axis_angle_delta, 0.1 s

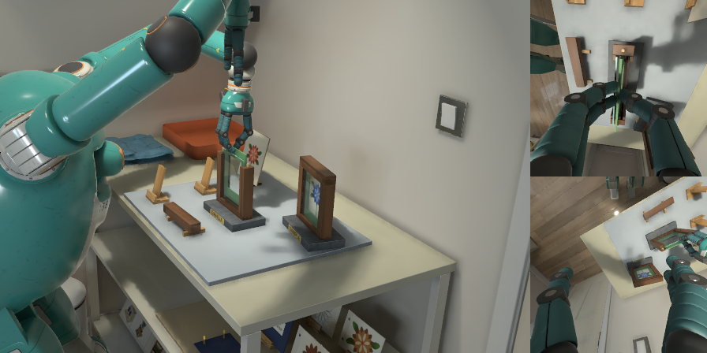R 434 -71 1263, 0 0 -100, 0 100 0, 126, tips 0 -75 146, 12 74 147, -12 74 147. L 456 195 1008, -8 -4 -100, 91 41 -9, 0, tips 0 8 145, 12 -7 147, -12 -7 146. Base. Camera 323 -1408 1547, 13 92 -36, 99 -12 4

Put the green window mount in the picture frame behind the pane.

left position: 0.0 0.0 0.3; rotation: -0.73 -0.68 0.07 0.1; thumb: 0.0 0.2 0.0; index: 0.0 -0.2 0.0; middle: 0.0 -0.2 0.0
base: 0.0 0.0 0.0
